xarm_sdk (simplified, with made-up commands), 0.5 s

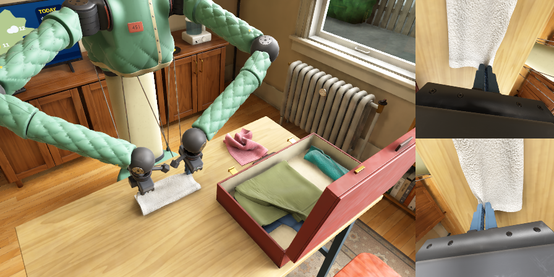R 647 -336 59, -27 1 -96, 96 -8 -27, 5. L 662 -137 59, -27 2 -96, -96 8 28, 4. Base. Camera 1410 -603 939, -62 47 -63, 60 80 1
right.set_servo_cartesian([646.9, -336.4, 59.3, -164.1, 0.5, 85.6])
right.set_gripper_position(38)
left.set_servo_cartesian([662.5, -136.8, 58.9, 164.0, -0.1, -94.8])
left.set_gripper_position(28)
base.move(0.0, 0.0, 0.0)

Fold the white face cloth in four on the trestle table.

right.set_servo_cartesian([636.3, -335.7, 36.8, -159.8, 0.8, 85.6])
right.set_gripper_position(56)
left.set_servo_cartesian([651.0, -136.2, 36.6, 159.6, -0.5, -94.7])
left.set_gripper_position(3)
base.move(-0.1, -0.1, 0.0)
